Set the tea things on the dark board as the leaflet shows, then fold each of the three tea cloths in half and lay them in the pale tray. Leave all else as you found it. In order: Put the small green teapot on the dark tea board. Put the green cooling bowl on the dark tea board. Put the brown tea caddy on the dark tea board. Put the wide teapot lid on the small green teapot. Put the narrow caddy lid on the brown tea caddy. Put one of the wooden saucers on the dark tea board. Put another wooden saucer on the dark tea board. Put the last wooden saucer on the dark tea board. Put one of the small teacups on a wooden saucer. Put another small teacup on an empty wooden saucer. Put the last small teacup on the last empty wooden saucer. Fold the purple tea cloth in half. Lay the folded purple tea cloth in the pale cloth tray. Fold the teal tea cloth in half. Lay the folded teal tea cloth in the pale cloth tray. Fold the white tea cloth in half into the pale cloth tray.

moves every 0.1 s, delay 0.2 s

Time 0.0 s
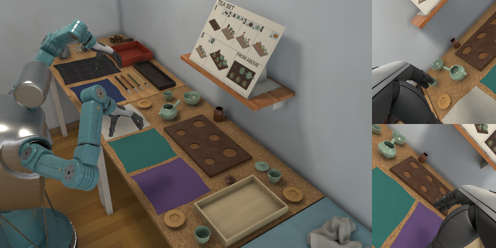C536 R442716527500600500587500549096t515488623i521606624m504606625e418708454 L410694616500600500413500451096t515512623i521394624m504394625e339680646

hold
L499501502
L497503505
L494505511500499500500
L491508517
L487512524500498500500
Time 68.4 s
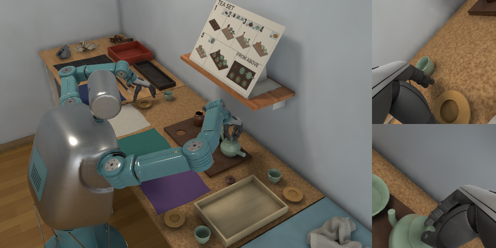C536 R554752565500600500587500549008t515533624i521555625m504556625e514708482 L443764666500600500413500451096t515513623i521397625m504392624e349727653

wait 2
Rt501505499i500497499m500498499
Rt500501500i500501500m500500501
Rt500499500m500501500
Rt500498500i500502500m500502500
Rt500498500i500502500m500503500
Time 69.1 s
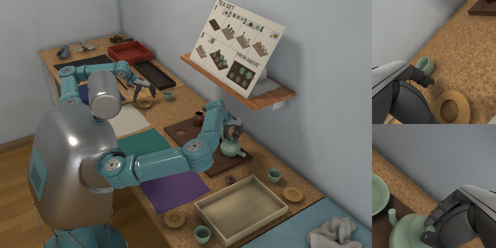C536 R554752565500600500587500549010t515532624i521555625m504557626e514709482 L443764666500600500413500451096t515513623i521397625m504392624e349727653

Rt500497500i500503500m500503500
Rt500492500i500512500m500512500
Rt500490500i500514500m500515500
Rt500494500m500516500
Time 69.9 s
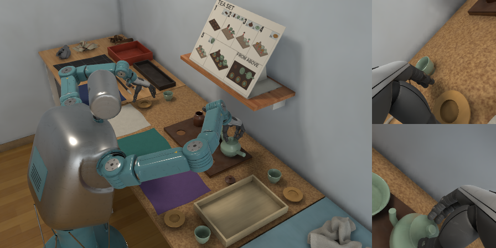C536 R554753565500600500587500549037t514521624i521571625m504575625e514709482 L443764666500600500413500451096t515513623i521397625m504392624e349727653

hold
R500497500
R499494499i500501500
R498491497
R498489493
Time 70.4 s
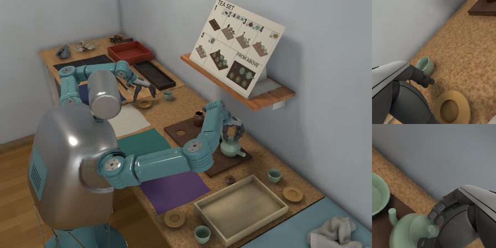C536 R554753565500600500587500549036t515521624i521571625m504572625e514709482 L443764666500600500413500451096t515513623i521397625m504392624e349727653

R496492484
R495497475500499500500
R495501469500498500500
R495502468
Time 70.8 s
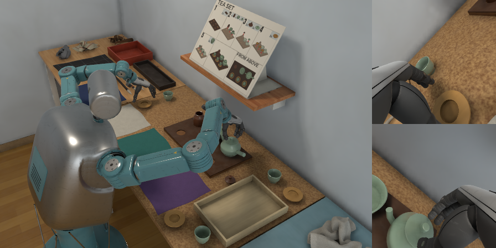C536 R553749562500600500587500549036t515521624i521572625m504572625e514707479 L443764666500600500413500451096t515513623i521397625m504392624e349727653

R494503468500498500500
R495504469500498501500e494504468
R497506470500498501500
R497509471500498500500
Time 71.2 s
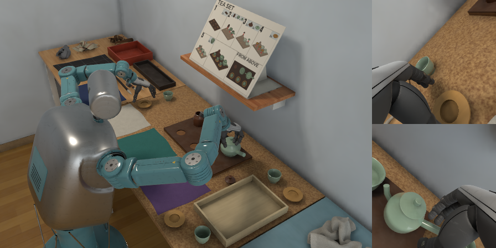C536 R551749549501600500586499551036t515521624i521572625m504572625e512710465 L443764666500600500413500451096t515513623i521397625m504392624e349727653

R498512472500498500500
R500514473499498500500
R501516475499498501500
R501517478500498501500
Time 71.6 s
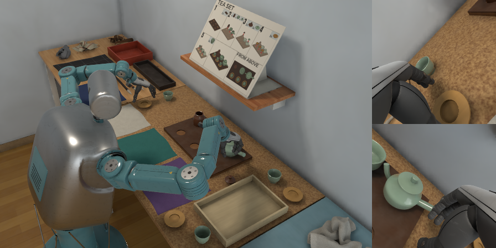C536 R550753536501600500585499553036t515521624i521572625m504572625e509713453 L443764666500600500413500451096t515513623i521397625m504392624e349727653

R502516481500498500500
R502514484
R501511487500499500500
R501509490
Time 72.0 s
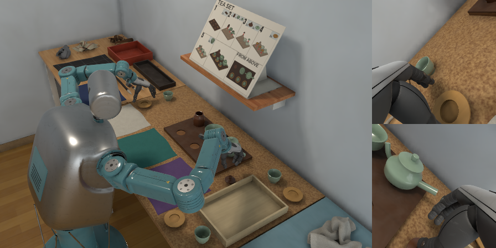C536 R550760527500600500583500556036t515521624i521572625m504572625e506718444 L443764666500600500413500451096t515513623i521397625m504392624e349727653

R501506493
R501504496
hold
hold
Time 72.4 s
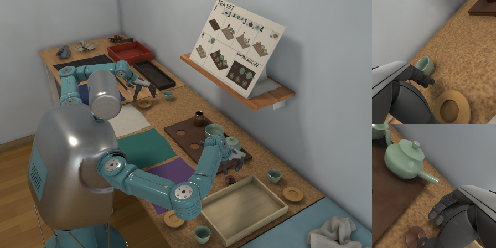C536 R551763523500600500582500557036t515521624i521572625m504572625e504721440 L443764666500600500413500451096t515513623i521397625m504392624e349727653

R500500500
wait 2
R500501500
R500503500
R500506500
R500509500
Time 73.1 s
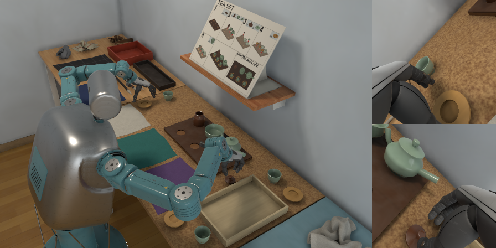C536 R551764522500600500582500557036t515521624i521572625m504572625e504721440 L443764666500600500413500451096t515513623i521397625m504392624e349727653

R500511500
R500511500
R500509500500499500500
R499507500
